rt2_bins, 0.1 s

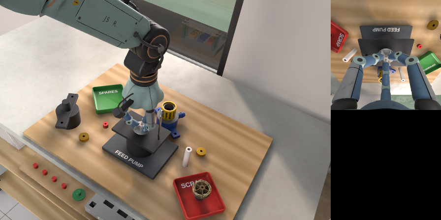R 444 -170 117, 1 -1 -100, 61 79 0, 13, tips 0 -14 146, 13 7 146, -12 7 146. Camera -19 -392 689, 67 24 -71, 41 -91 9

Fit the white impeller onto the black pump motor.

0 128 128 127 128 128 128 255 128 128 128 128 128 128 128 128 128
